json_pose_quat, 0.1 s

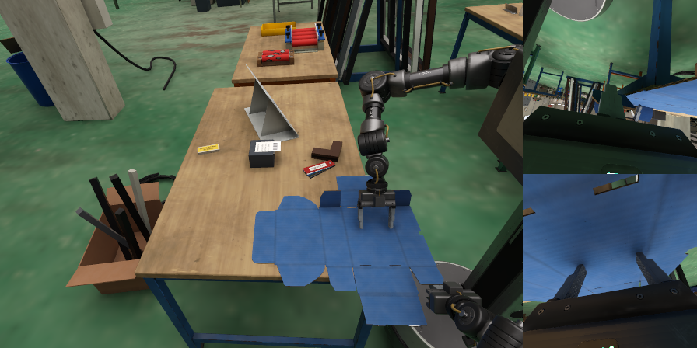R 431 -28 798, 0 50 -86, -100 -1 0, 90. L 314 195 793, 1 -77 -63, 100 1 0, 0. Base. Camera 713 655 1633, 11 -75 -65, -99 -7 -9
{"right": {"position": [0.431, -0.028, 0.798], "rotation": [0.184, -0.685, 0.680, 0.185], "gripper": 0.090}, "left": {"position": [0.314, 0.195, 0.793], "rotation": [0.305, 0.637, 0.641, -0.301], "gripper": 0.000}, "base": [0.000, 0.000, 0.000]}

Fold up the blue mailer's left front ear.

{"right": {"position": [0.430, -0.028, 0.788], "rotation": [0.181, -0.685, 0.681, 0.185]}, "left": {"position": [0.319, 0.165, 0.826], "rotation": [0.305, 0.637, 0.640, -0.302]}}
